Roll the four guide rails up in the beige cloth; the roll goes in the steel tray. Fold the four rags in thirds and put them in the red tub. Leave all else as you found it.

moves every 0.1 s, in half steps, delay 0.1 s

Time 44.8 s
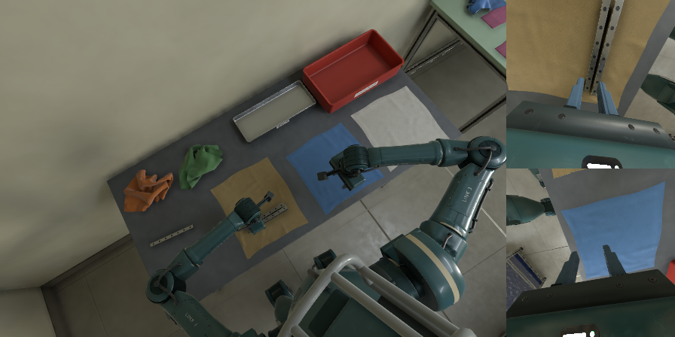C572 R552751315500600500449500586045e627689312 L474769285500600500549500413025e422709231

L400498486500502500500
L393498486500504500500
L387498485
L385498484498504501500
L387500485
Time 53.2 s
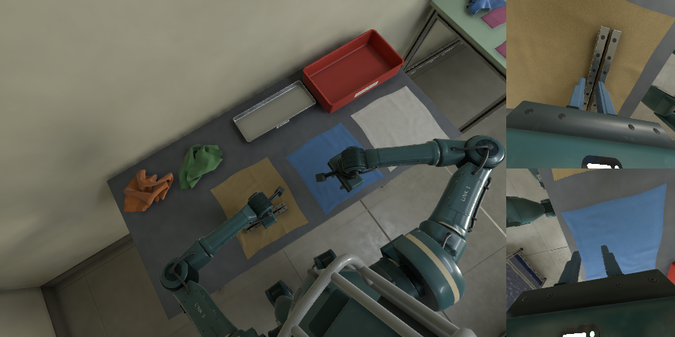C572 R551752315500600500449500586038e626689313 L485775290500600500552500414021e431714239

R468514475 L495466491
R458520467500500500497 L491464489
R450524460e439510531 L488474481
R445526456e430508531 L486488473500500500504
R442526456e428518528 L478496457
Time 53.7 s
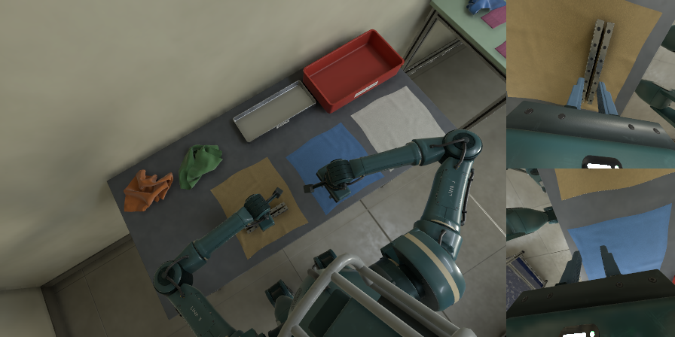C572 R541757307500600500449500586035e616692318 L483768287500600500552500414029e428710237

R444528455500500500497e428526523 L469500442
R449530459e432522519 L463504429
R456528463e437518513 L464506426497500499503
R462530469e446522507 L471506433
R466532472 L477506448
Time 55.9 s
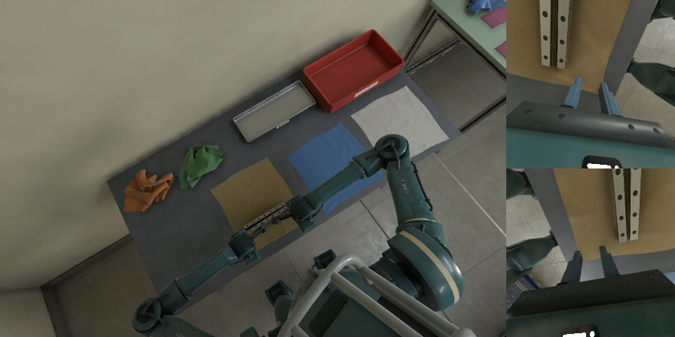C572 R518780288500600500448500586032e581708323 L471779261500600500552500414032e415713213

R502516499 L500514500
R502512499 L500510500
R500506500
hold
hold
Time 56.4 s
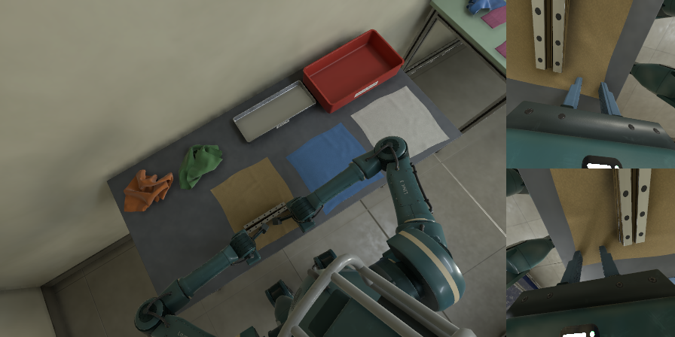C572 R518783288500600500448500586032e581710323 L471782261500600500552500414032e416715213

hold
L500504500
R501504502500500500495 L500504500500500500495
R499504503 L498504501
R498504504500500500490 L498504504500500500496
R496504505 L496504505
R499504506499500498497 L496504505500500500496
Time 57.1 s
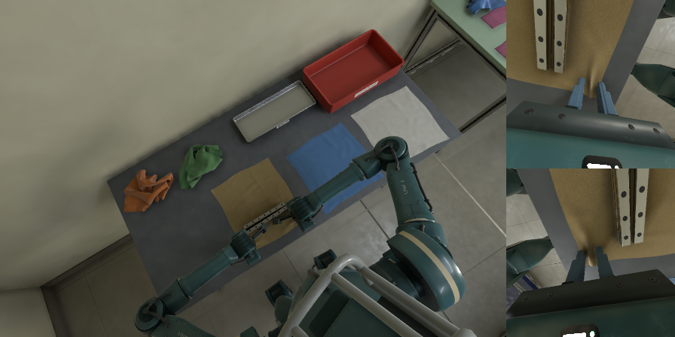C572 R518783288500600500448500586021e581710323 L471782262500600500552500414023e416715213

R497504507 L496504505
R497504507500500500496 L496504505500500500495
R497504507 L496504505
R499504506500500500496 L496504505500500500496
R497504507 L496504505
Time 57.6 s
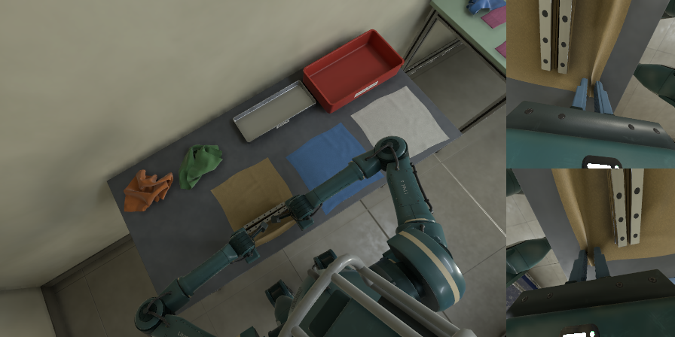C572 R517783289500600500448500586011e581709323 L470782263500600501551501414011e416715213

R499504506500500500497 L496504505498500501497
R497504507 L496504505
L496504505500500500503
hold
R499504503
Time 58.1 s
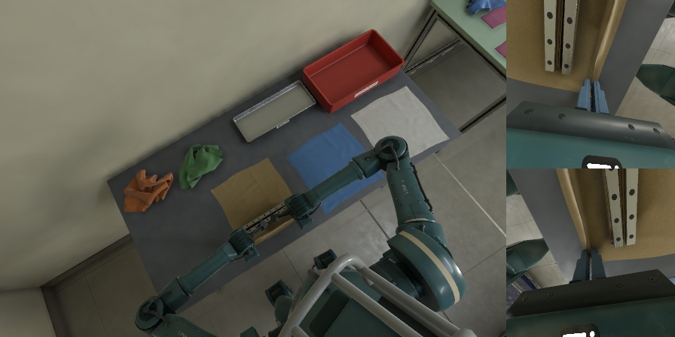C572 R516783290500600500448500585006e581709323 L470782264500600500551500414005e416715214

R499504503499502498495 L498504501500500500495
hold
R500504500500500500500
hold
hold
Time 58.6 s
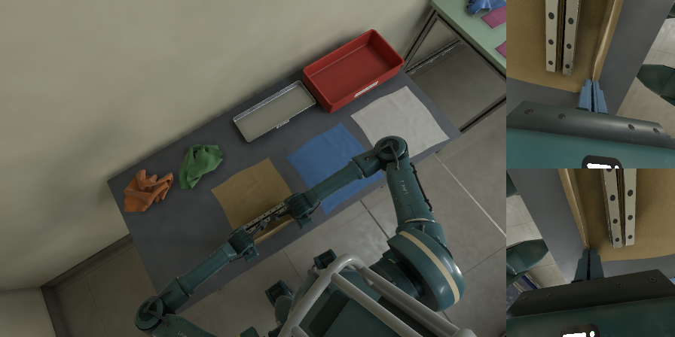C572 R516783290500600500448500586002e581709323 L470782264500600501551501414002e416714214

hold
R501498502499500498500 L497498499497500499500
R499492503498500497500 L498492501496500498500
R499484506496500498500 L498486504496500498500
R498480504493500497500 L496480505495500496500
R497480507492500495500 L497480507493500497500
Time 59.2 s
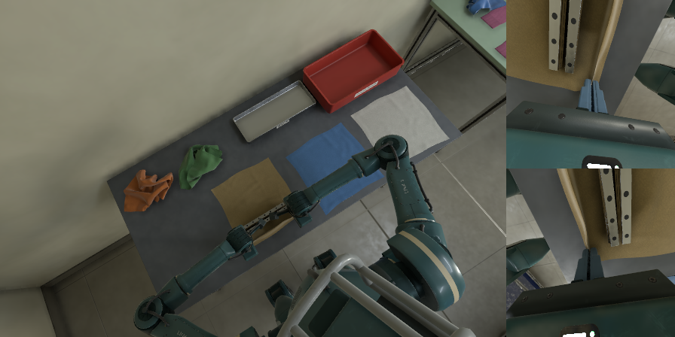C572 R516781291501600498448502586002e581708323 L469780264501600498551498414002e416714214

R495482508492500495500 L495482508492500495500
R495484508492500495500 L495486508491500496500
R495486510491500494500 L494486509490500495500
R493486511488500491500 L495490510487500494500
R493488511485500491500 L493490511486500492500
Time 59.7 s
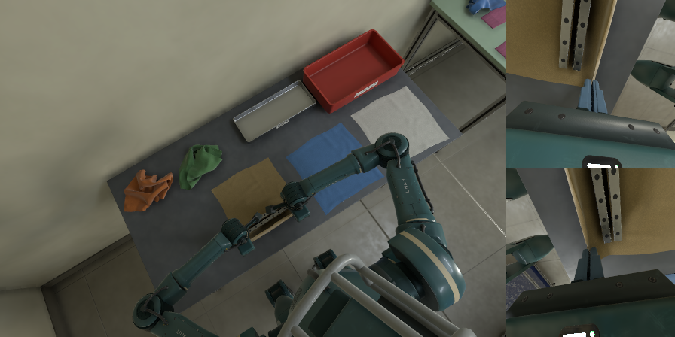C572 R515777293506599490449512585002e580706324 L468776266506599490551488415002e416711216

R493490511485500491500 L491492512485500491500
R493492511486500492500 L493492511485500491500
R491494512486500492500 L493494511485500491500
R493496511485500491500 L493496511486500492500
R493496511485500491500 L493498511486500492500
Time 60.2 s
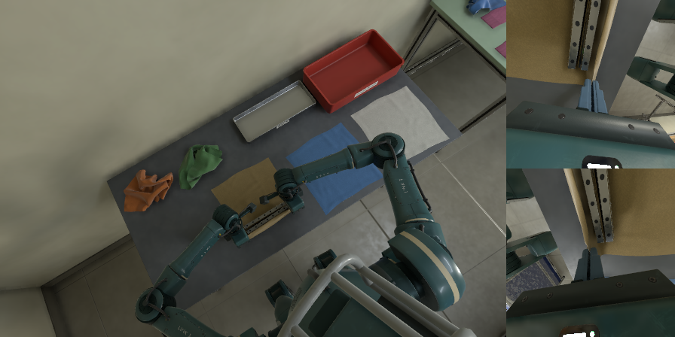C572 R513774296514596477450527582002e577705324 L466774269514596477549472418002e417711220

R493496511485500491500 L495498510486500492500
R493498511485500491500 L494498509483500492500
R495498510485500491500 L494498509483500492500
R493500511485500491500 L495500510485500491500
R493502511483500492500 L495502510485500491500
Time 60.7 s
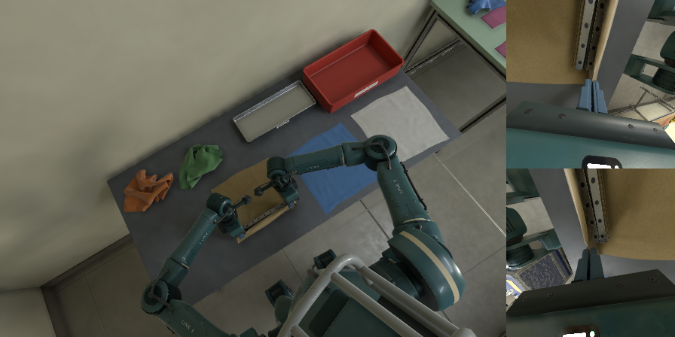C572 R511774299522590463453543577002e572707323 L465773272522590463547457423002e420712225

R493506511483500492500 L495506510483500492500
R494506513485500491500 L494508509483500492500
R495506510489500493500 L495506508489500493500
R495506508492500495500 L496504505492500495500
L498502504
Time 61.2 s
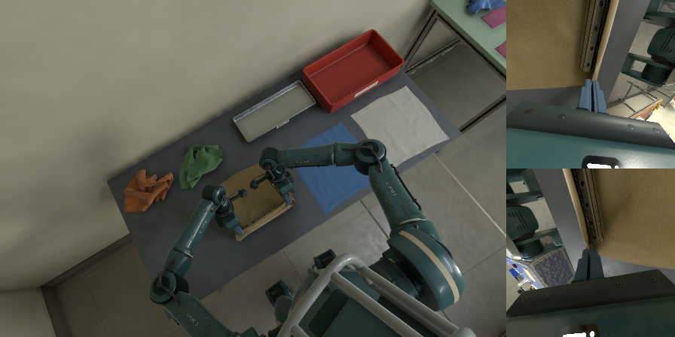C572 R509775302529583452457556571002e566709321 L463774274529583452543444429002e424713231

R500502500499500498500 L498502501497500499500
R500500500
hold
hold
R498502501497500499500 L501500502499500498500
R498502504 L499502503
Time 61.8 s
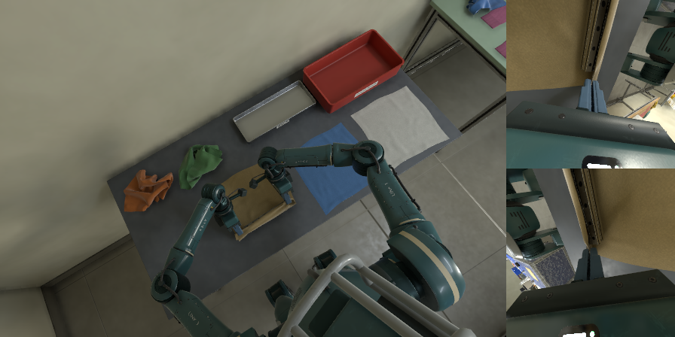C572 R509775303530582451458557570002e564710320 L463775275529582451542443430002e425714232

R498502504496500498500 L498502504496500498500
R498502504 L496504505
R497504507496500498500 L496504505496500498500
R497504507495500496500 L496504505496500498500
R495504508495500496500 L495504508494500499500
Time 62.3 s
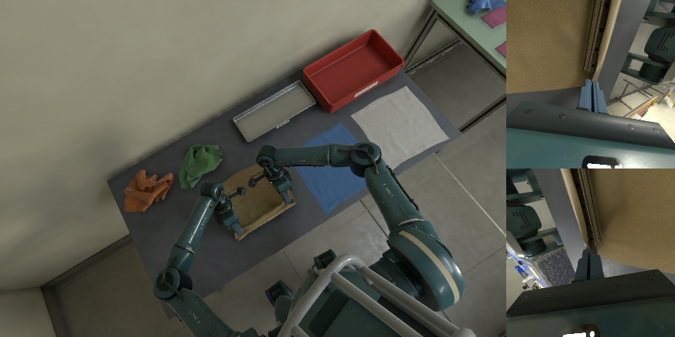C572 R508776304531580449459560569002e562711320 L462775276531580449541440431002e427714234

R497504507496500498500 L495504508494500499500
R497504507496500498500 L497502507496500498500
R496504505 L498502504496500498500
R498502504497500499500 L498502504
hold
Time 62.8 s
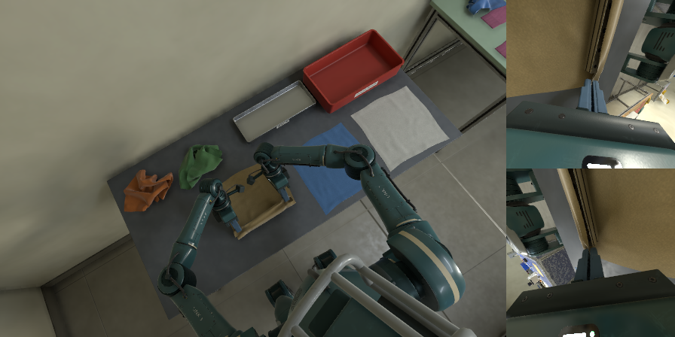C572 R507777305533577446460563566002e559712318 L462776277533577446540437434002e429715236

R499500503499500498500
L498500501
L498500501499500498500
hold
hold
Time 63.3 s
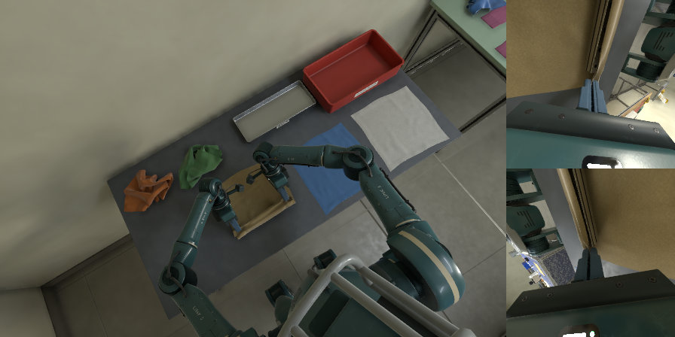C572 R507777306533576445461564566002e558712318 L461776278533577445540436434002e430715237

hold
R500500500500500500510 L500500500500500500510
R500500500500500500506 L500500500500500500507
R500500500500500500507 L500500500500500500507
hold
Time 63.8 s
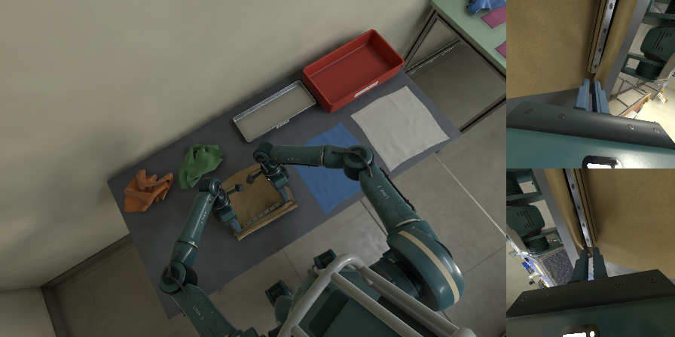C572 R507777306533577445461564566006e558712318 L461776278533577445539436434008e430715237

L498500501
hold
R498500501 L499500503501500502503
R497500507504500502500 L499500506504500502500
R495500510508500505505 L495500510508500505500
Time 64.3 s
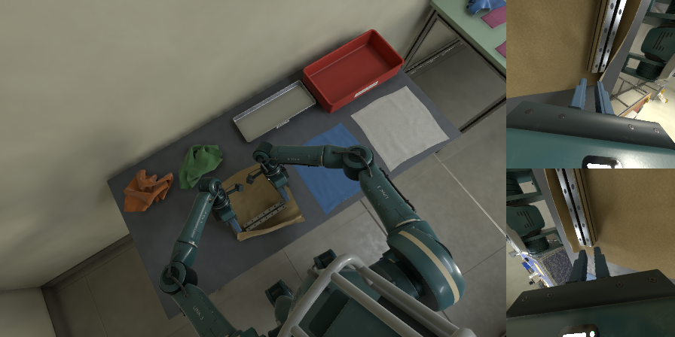C572 R507777306533577445461564566014e558712318 L461776278533577445540436434017e430715237

R491498515512500509500 L491498515514500508500
R488496519516500511504 L488496519518500510505
R490496518519500512500 L488496519519500512500
R492496514522500512506 L491494515519500512506
R494492509520502513500 L496492509520498509500
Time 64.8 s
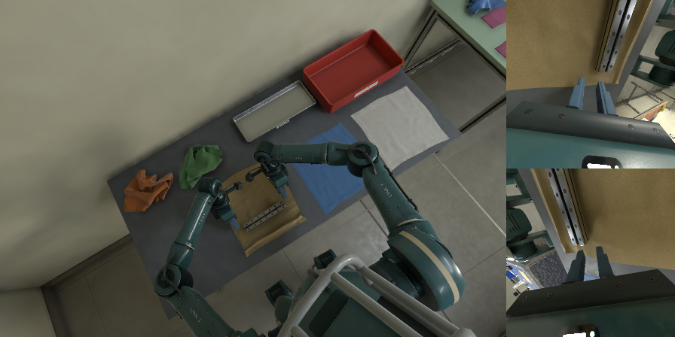C572 R505776310526586457455551574026e560709320 L459775282526586457544450426026e427713235

R494486506516502514506 L500486507520498506506
R495482503515504517500e532480513 L500482507522498505500
R494480501514504519506e536478513 L502480508523496502506
R496482500512504519500 L502482508523496500500
R494486499510504520504 L503484505523496500504
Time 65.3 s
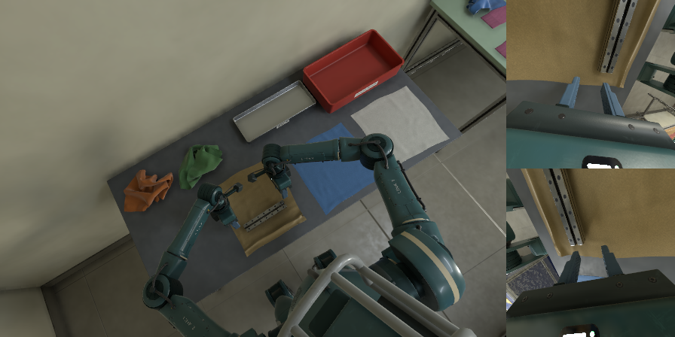C572 R503772311512595470451532581040e569704323 L458771284522594475549467419040e422710229

R494488494508504521500 L507488503522496498500
R494490490508502521504 L514492501521498496504
R494492483508502521500 L522494498523498495500
R493494474507502524504 L527492495525498494504
R494494468506502525500 L531492493525496494500
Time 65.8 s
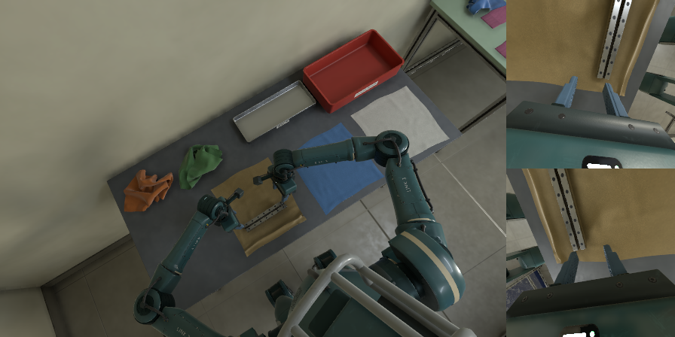C572 R501770308492597477449516584051e578703324 L462769285524597496550484415052e417709221

R495494465505502523504 L534492491523498495504
R496494467504502521500 L534492491520498495500
R497494472504502518504 L530494491517500494504
R498496478503502512500 L522496494513500494500e494498483
R498498485501500509500 L514498496508500498500
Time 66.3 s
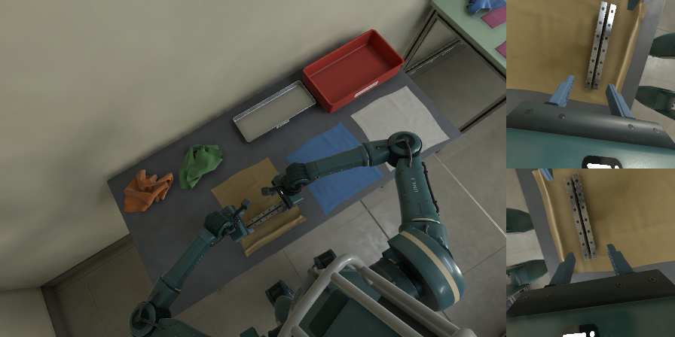C572 R500768300473595482448501586060e587705324 L470767282528595515551498414060e414711212

L506500499503500498500
hold
R500500500
hold
R502502499500500500497 L500502500500500500496
R502512499 L501510497
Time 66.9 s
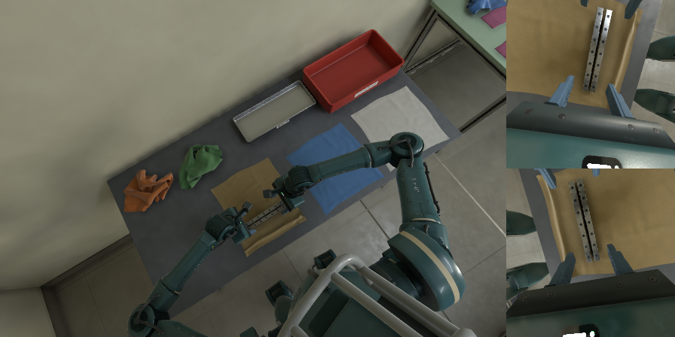C572 R500768299471594482448500586060e589705324 L471767282530594517551500414060e413710211

R500522500500500500496 L501522497500500500496
R501532502 L501532497
R501536502500500500497 L502536499500500500497
R502538499 L503538498
R502538499500500500496 L502538496500500500496
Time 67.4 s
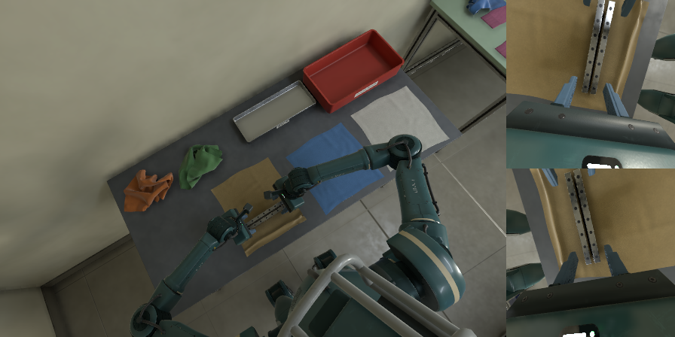C572 R500774299471594482448500586050e589708323 L472773282530594517551500414050e414713210

R502532499 L501532497
R500526500500500500494 L501524497500500500494
R501516502 L500516500
R501508502 L500508500
R500502500
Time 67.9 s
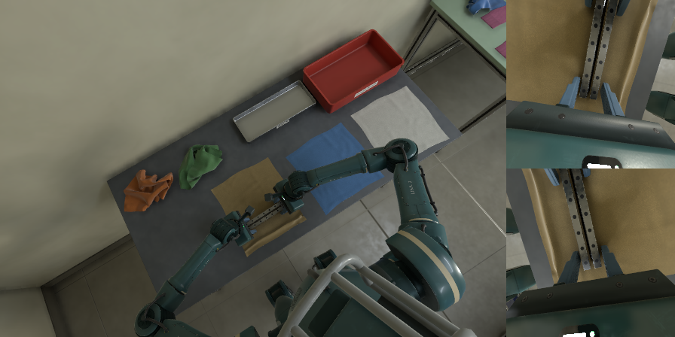C572 R501782299471594482448500586040e588712322 L472780281530594517551500414040e416716210

hold
R500500500500500500491 L500500500500500500491
hold
R500500500500500500482 L500500500500500500482
hold
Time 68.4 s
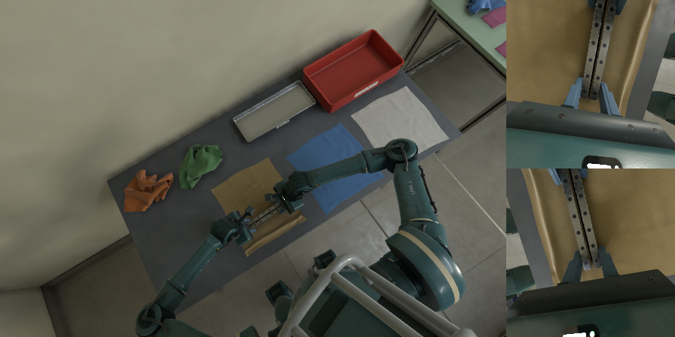C572 R501782299471594482448500586031e588712322 L472781281530594517551500414031e416716210

hold
hold
hold
hold
hold
hold
hold
hold
hold
hold
L501500497500502500500
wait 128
R499496503 L502496499
R498492504 L502492499
R498486504 L500488500
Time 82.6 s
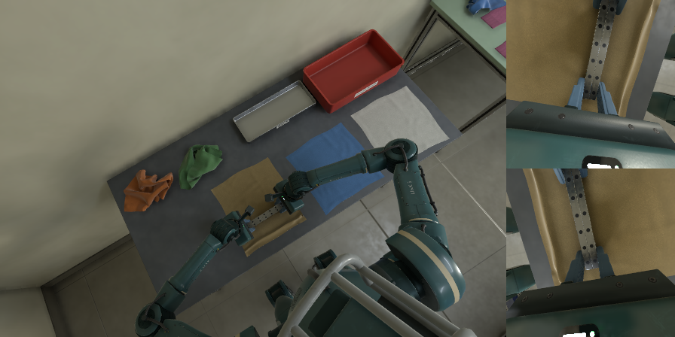C572 R501782298471594482448501585023e588712322 L472781281529594518552500415024e416716210

R499484506 L500486500
R497488507 L499488503
R495492510 L497494507
R491494515 L491496512
R487494520 L489496516
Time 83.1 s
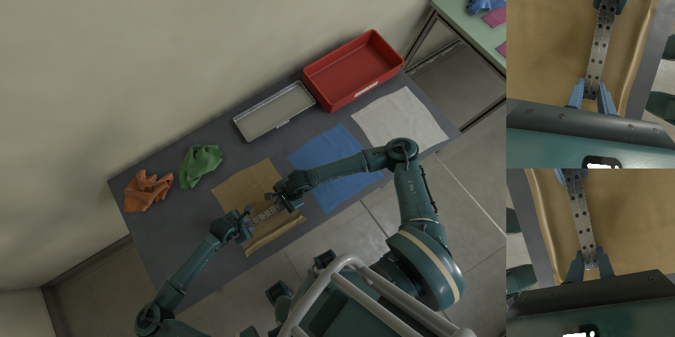C572 R500780299471594481448501585023e588711322 L471779282529594518552500415024e415716210

R486496523 L488498519
R486496523 L488498519
R489498516 L492498514
R493498511 L495500508
R495504508 L498506504
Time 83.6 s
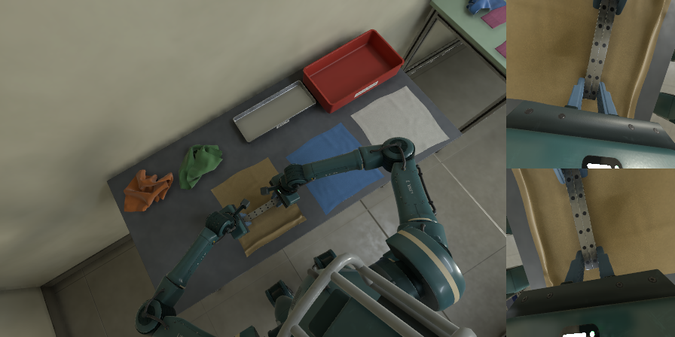C572 R497780304471594482448501585023e586711322 L468779287529594518552500415024e416715213

R496508505 L499510503
R499508503 L500510500
R499506503 L502508499
hold
hold
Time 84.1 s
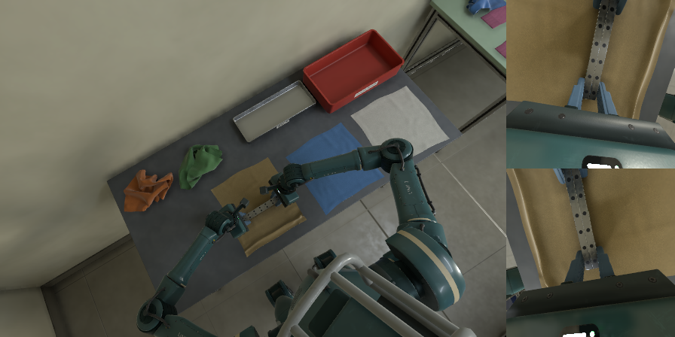C572 R497782305471594482448500585023e585712322 L468781288529594518552500415024e417716213

hold
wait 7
R498500501500502500509 L502502499500502500509
hold
R500500500500502500512 L502500499500502500512
R500498500
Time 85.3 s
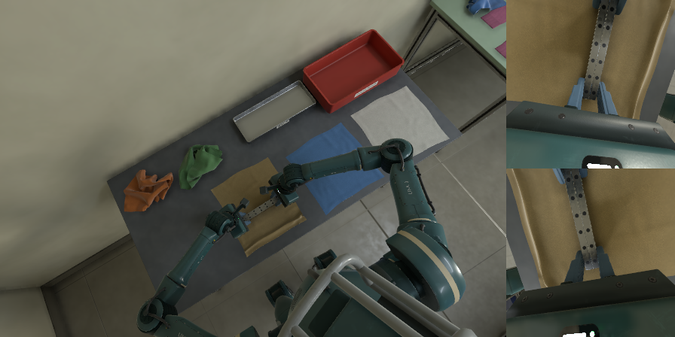C572 R497782305471594482448500585024e585712322 L468781288529594518552500415024e417716213

R502496499500500500505 L500496500500500500505
R502490499 L499490498
R503484501502500499500e501484506 L499482498498500501500
R506474501 L498474497
R510468501502500496500 L495468496498500504500
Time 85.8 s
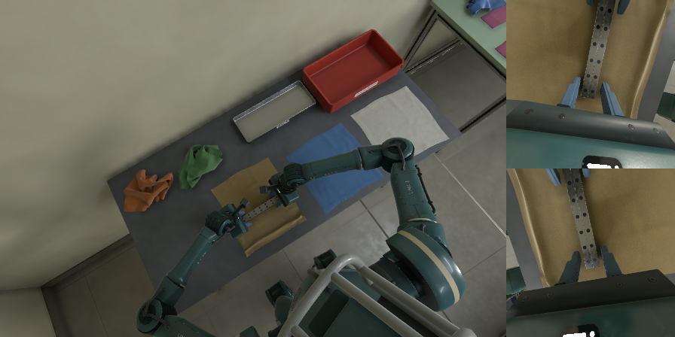C572 R497780305471594483448500586038e585710322 L468779287529594517552500414038e416716213

R511466503501500494500 L493466493497500507500
R512472500503500493500 L494472490497500507500
R513482499503500493500 L494482487497500507500
R518490491506500491497 L497490480495500508497
R526494482507500489500 L502494468493500511500
